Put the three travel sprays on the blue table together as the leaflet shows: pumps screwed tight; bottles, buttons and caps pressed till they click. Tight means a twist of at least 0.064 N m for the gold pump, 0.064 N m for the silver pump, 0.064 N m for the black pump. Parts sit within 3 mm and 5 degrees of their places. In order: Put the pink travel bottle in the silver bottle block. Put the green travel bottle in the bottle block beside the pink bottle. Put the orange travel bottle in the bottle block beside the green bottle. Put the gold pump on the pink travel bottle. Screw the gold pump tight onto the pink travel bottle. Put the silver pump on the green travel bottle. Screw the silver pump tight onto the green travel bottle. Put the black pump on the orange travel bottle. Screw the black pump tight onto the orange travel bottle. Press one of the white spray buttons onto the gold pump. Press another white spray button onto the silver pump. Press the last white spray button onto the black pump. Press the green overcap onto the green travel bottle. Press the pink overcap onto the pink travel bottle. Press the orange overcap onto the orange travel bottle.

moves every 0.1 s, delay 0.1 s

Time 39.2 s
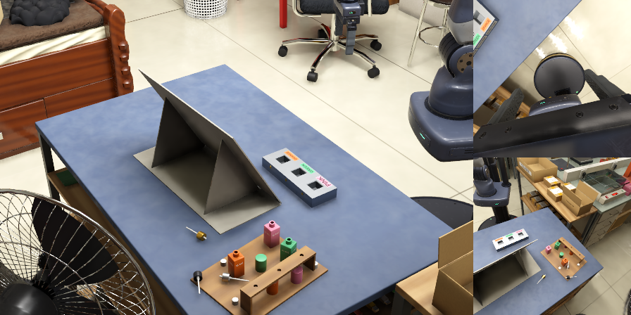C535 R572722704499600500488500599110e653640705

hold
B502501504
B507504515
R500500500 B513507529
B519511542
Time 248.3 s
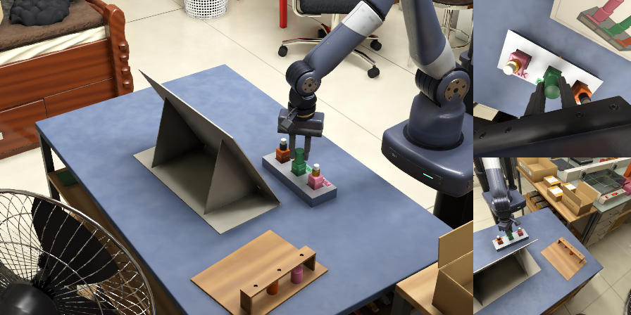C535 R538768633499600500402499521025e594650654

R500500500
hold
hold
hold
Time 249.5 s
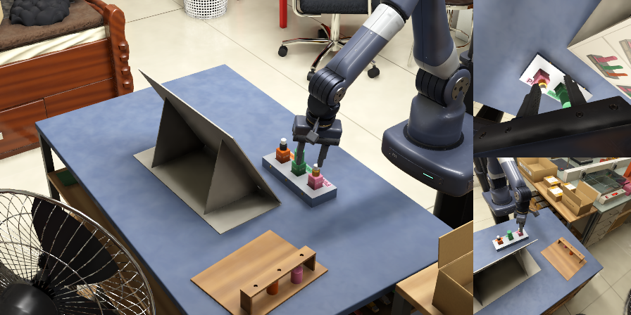C535 R542759612485598512401485498043e603648646

R506500455510487507500
R504500456510487507500
R502499455511487506500
R500498455511487506500
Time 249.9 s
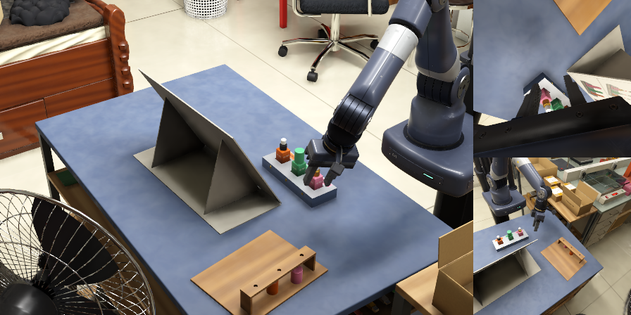C535 R544759592472593523406477476043e603653632

R498499455511487506500
R496499455512488505500
R494499456512488505500
R491499456513488505500
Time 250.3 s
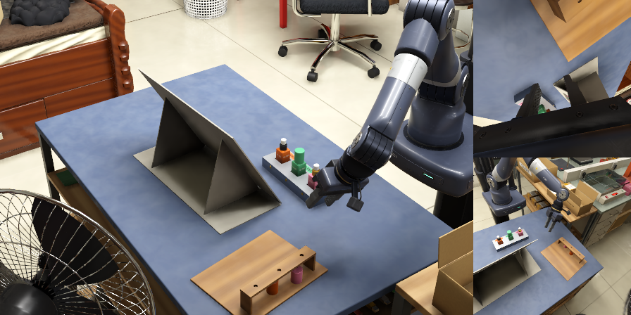C535 R543758571459585533414477454043e603663616

R489499457513489504500
R488503457513489504500
R488511460514490504500
R490520463514490504500
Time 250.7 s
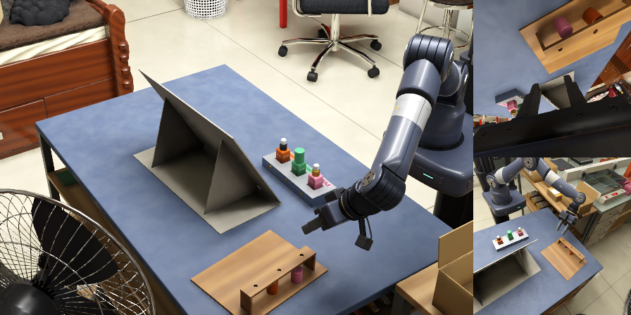C535 R538759552448575542425483436043e601680600

R493528468514490504500
R496533474514490503500
R497531481513492503500
R498524489510494503500
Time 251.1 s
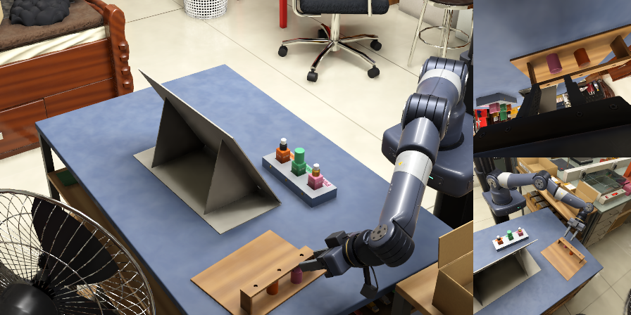C535 R535772538439562549435496424043e601709586

R499513495505497501500
R500503499
hold
hold
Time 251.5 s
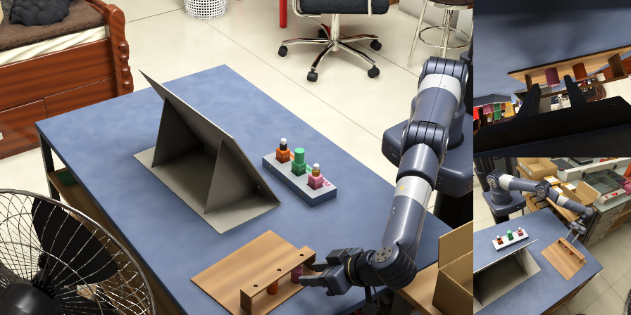C535 R535777535436558551438500422043e602725583

hold
hold
R500499502
hold
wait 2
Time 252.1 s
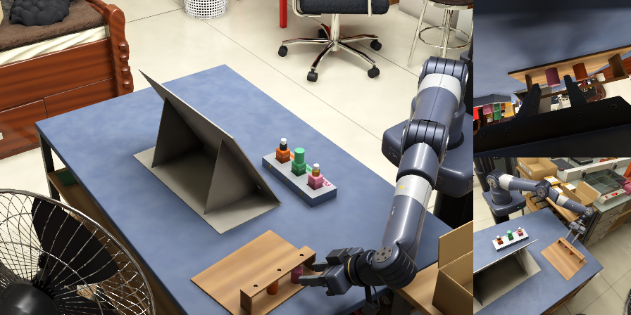C535 R535777536436558551438500422043e602724583

R493506507
R485512513
R484513514
R488510511
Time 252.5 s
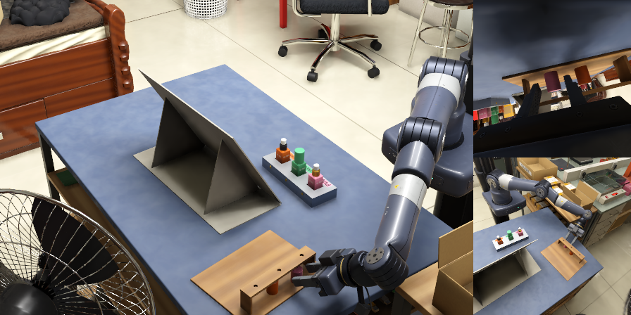C535 R531780539436558551438500422043e600723584

R494505507
hold
R500499501
R500499501500500500460
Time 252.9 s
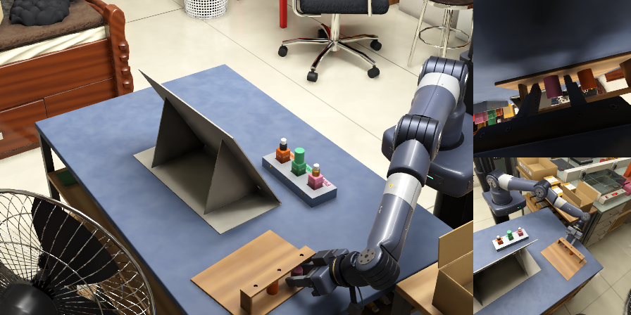C535 R528782541436558551438500422043e598722584

R500500501500500500460
R500499501500500500460
hold
hold
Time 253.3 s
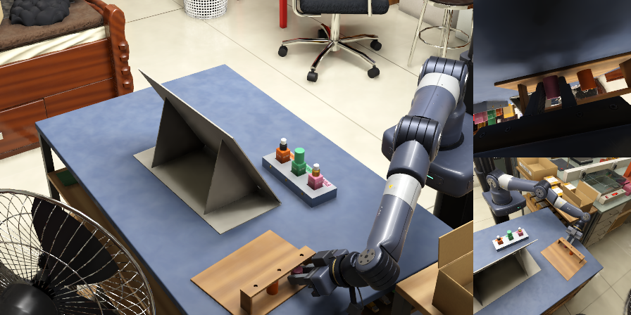C535 R528782541436558551438500422025e598722584

hold
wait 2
R507497496
R514494490
R517491489
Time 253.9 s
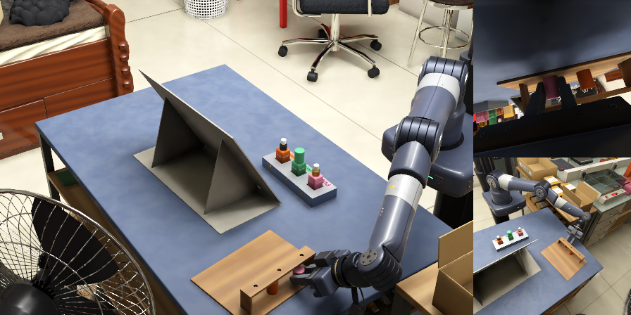C535 R530782539436558551438500422024e598723584

R515487490
R511482495
R508476501500502500500
R506467513499505500500
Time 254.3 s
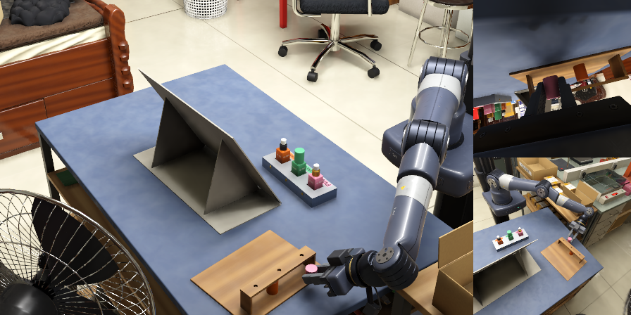C535 R536776536436558551437500422024e602724583

R505463526498508499500
R504464538498510498500
R505471546499510498500
R506481552500510499500
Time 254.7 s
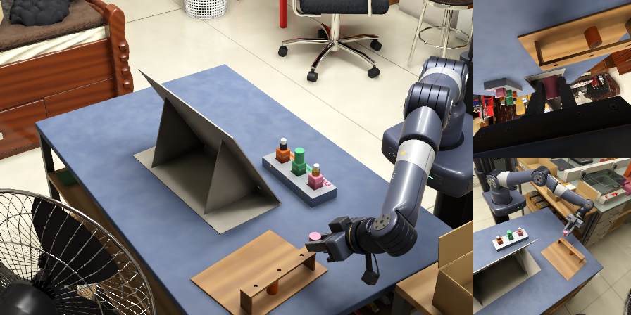C535 R538761548444560557429500430024e602703587

R506489555500511499500
R506495556500511499500
R506498557500511499500
R506500556500511500500
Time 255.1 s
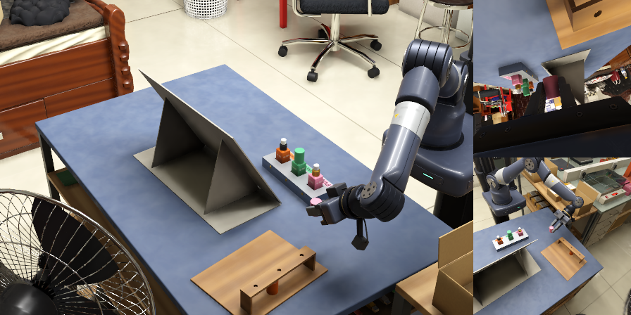C535 R541757571453560565419500441024e601682598

R507499556500511500500
R507499556501511500500
R506499557501511500500
R506499557502510500500
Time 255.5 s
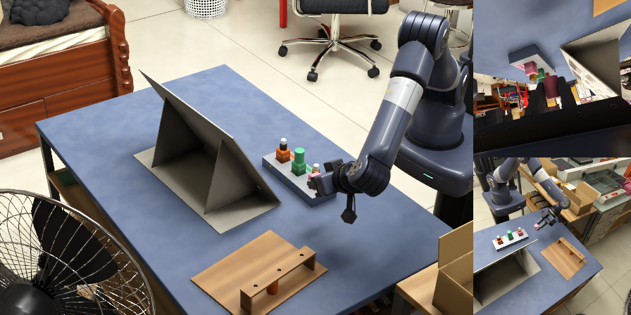C535 R544757595464560572411500455024e599671609

R506499555502510501500
R505499545502509501500
R504499536502507501500
R502499520
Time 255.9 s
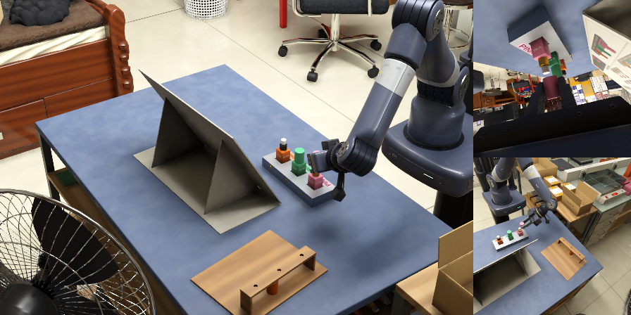C535 R547757617474557578405500468024e598664618

R500499507500501500500
hold
hold
hold
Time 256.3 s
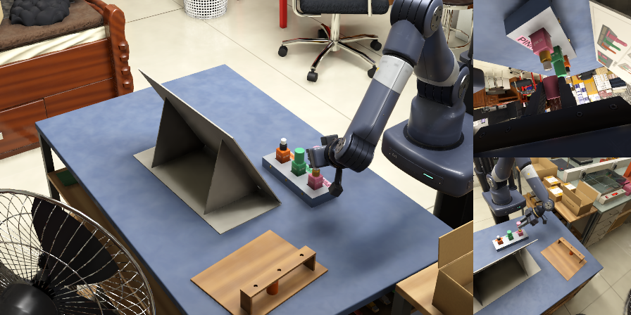C535 R547757620475557578405500470024e597663620

hold
R500506500
R501513500499500501500
R501514501
R500512501
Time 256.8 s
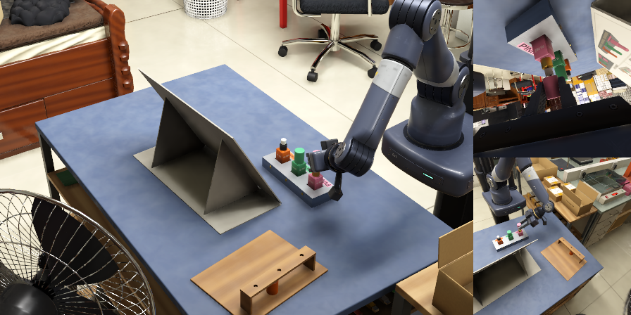C535 R547761620475557578405499470024e596664619

R500508501
hold
hold
hold
R500502501
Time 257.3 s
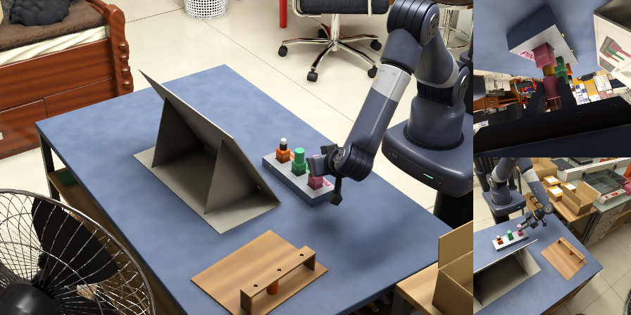C535 R547763620475557578405499470024e595666617

R500505501
R500508501
R500510501
R500509501
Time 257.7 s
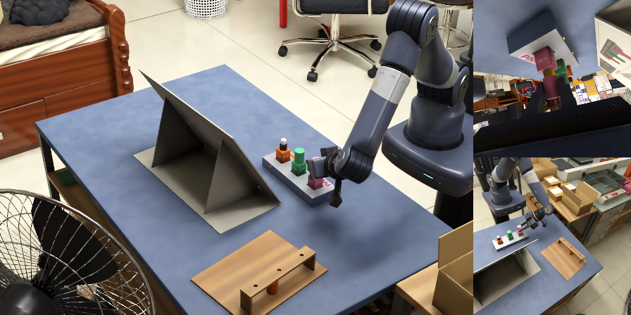C535 R547766620475557578405499470024e594667616

R500506502
R500505503
R499507503
hold
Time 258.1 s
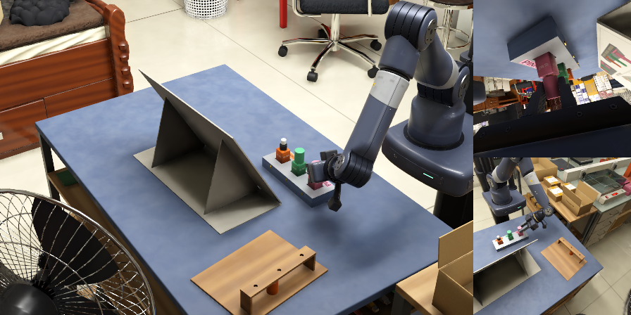C535 R547768620474557578405499470024e593668615

hold
R500507504
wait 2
R500503502
R500498501
R501497501
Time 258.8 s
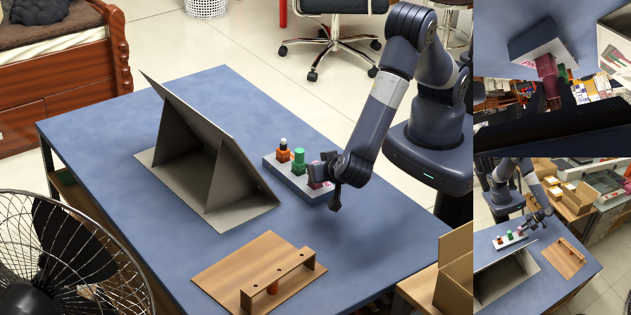C535 R547768620474557578405499470024e593668615

hold
hold
R500498501501500500516
R500499501
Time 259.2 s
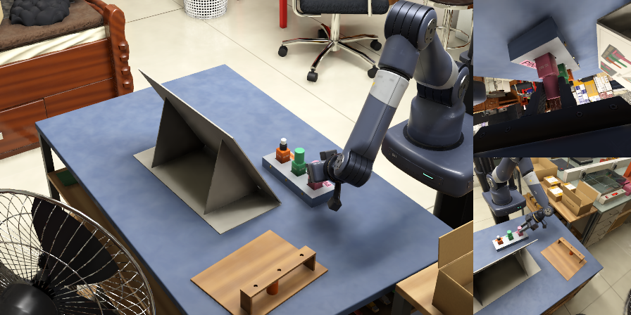C535 R547768620475558578405499470024e594668616

R501499501500500500500
hold
R500500501
hold
hold
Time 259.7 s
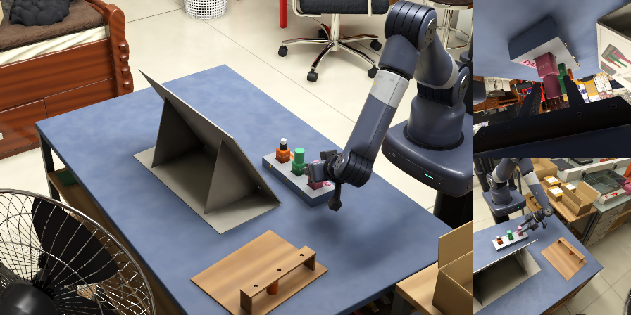C535 R547768620475557578405499470040e594668616

hold
R504491488
R508483473500498500496
R507483460498493499500
R503488452497488498500
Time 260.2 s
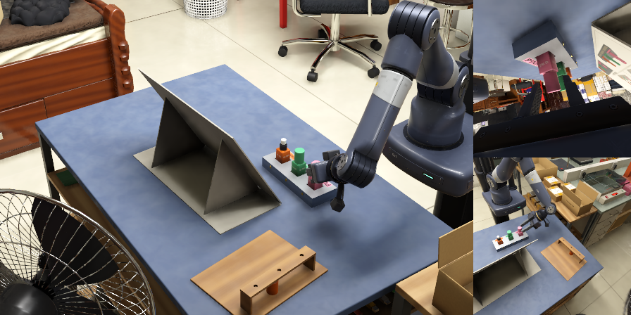C535 R548764614474557578405499468039e596668614

R501491448497484497500
R500494446496483497500
R498496446496483498500
R497499446496483498500
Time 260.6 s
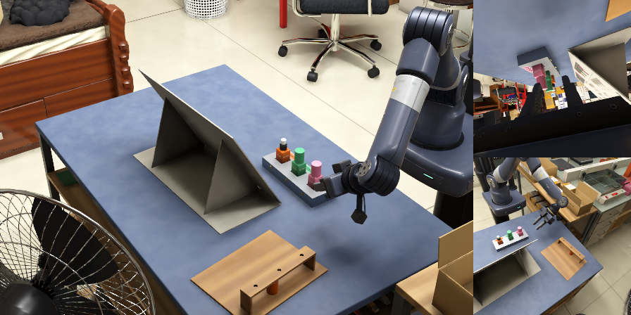C535 R549760591460562567414501449036e602669609

R495502445496484497500
R493506446497485497500
R491511447497486498500
R489515449497487498500
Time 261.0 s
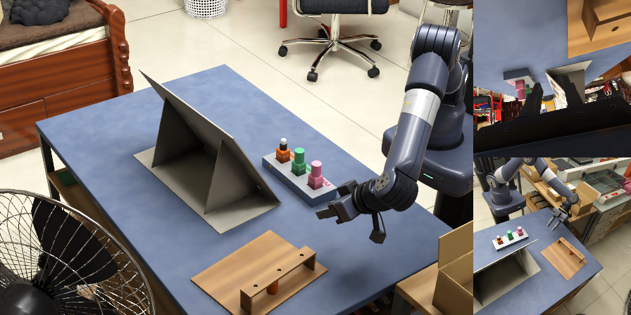C535 R547760567448567553429501430036e605676601

R487518450497488498500
R485520452498489498500
R483522455499490500500
R481521459500490502500
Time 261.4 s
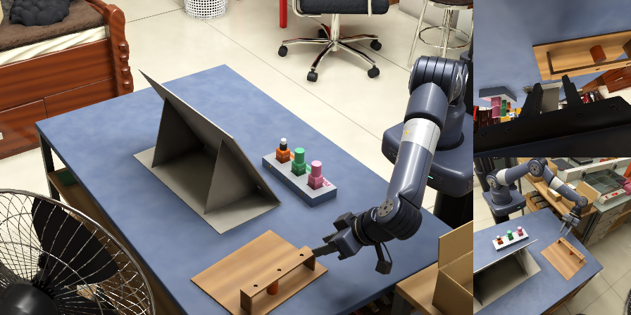C535 R541768544442570541443501418036e604692591

R480517471502490506500
R479513483503491510500
R480508492504492511500
R482506497504493511500
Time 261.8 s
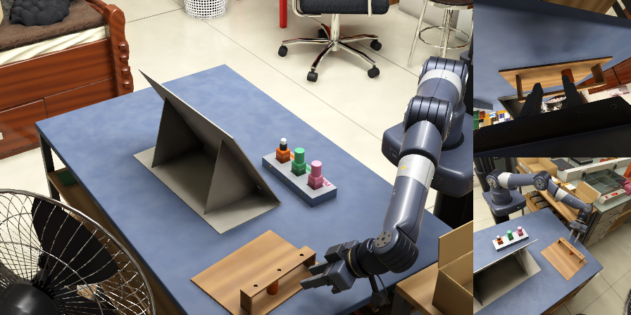C535 R533776530432564535454500411036e602711585

R484504499504494511500
R486503501504495510500
R488503501504496510500
R489502502503497509500
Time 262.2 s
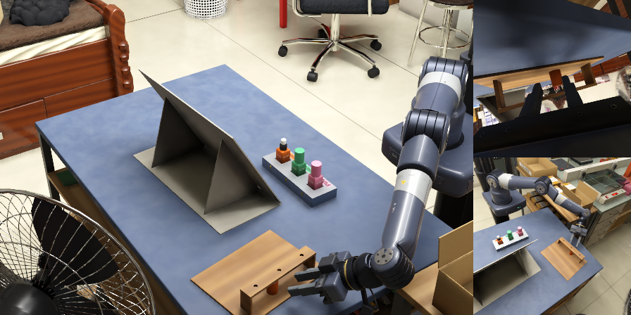C535 R526778529420550532463500407036e601718584

R494501501502498505500
hold
hold
hold
